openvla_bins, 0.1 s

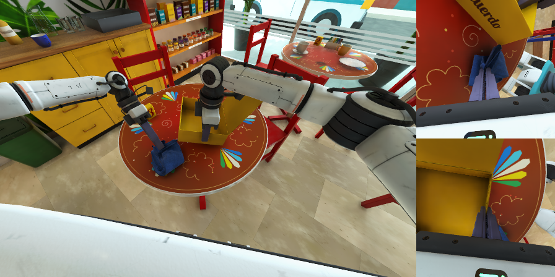R -13 -4 544, -12 62 78, 6 79 -61, 3. L -193 30 554, 43 82 39, 59 8 -80, 4. Base. Head 9 52. Camera 1252, 0 -62 -78

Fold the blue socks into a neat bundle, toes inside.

131 127 127 128 128 130 0 128 128 128 128 128 128 0 128 128 128 128 128
